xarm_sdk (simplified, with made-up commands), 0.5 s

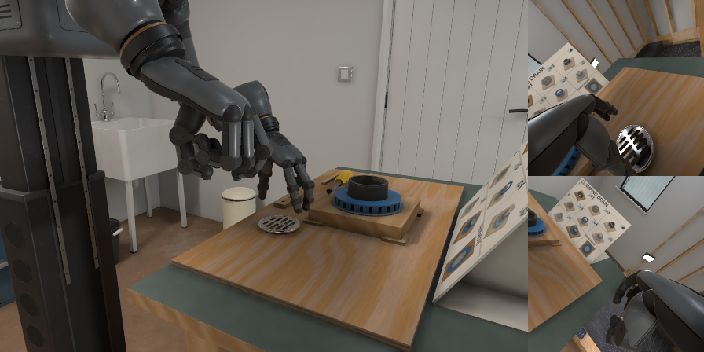R 482 -203 204, 1 0 -100, 99 16 1, 9, tips 17 29 107, 25 64 109, 6 44 75, -13 40 67. L 424 112 75, 4 -1 -100, -93 37 -4, 95, tips 16 9 123, 29 -103 125, 6 -103 125, -13 -40 67. Base. Camera 690 -535 319, -41 87 -27, 91 42 0
right.set_servo_cartesian([481.9, -203.2, 204.2, 179.7, 0.1, 99.4])
right.set_gripper_position(78)
right.move_thumb(17.0, 28.6, 107.5)
right.move_index(25.5, 64.0, 109.3)
right.move_middle(5.6, 43.9, 75.0)
right.move_ring(-13.1, 40.4, 66.8)
left.set_servo_cartesian([424.3, 112.2, 74.9, -177.9, 0.1, -111.6])
left.set_gripper_position(845)
left.move_thumb(16.4, 9.0, 123.0)
left.move_index(28.8, -103.0, 124.5)
left.move_middle(5.6, -102.8, 124.8)
left.move_ring(-13.1, -40.2, 66.6)
base.move(0.0, 0.0, 0.0)

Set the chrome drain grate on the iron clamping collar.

right.set_servo_cartesian([481.8, -203.1, 204.3, 179.7, 0.1, 99.4])
right.set_gripper_position(79)
right.move_thumb(16.9, 28.6, 107.4)
right.move_index(25.6, 64.1, 109.5)
right.move_middle(5.6, 43.9, 75.1)
right.move_ring(-13.2, 40.4, 66.9)
left.set_servo_cartesian([422.0, 110.8, 53.7, -177.9, 0.1, -111.6])
left.set_gripper_position(847)
left.move_thumb(16.5, 9.2, 123.0)
left.move_index(29.1, -102.9, 124.8)
left.move_middle(5.6, -103.0, 124.8)
left.move_ring(-13.1, -41.0, 66.6)
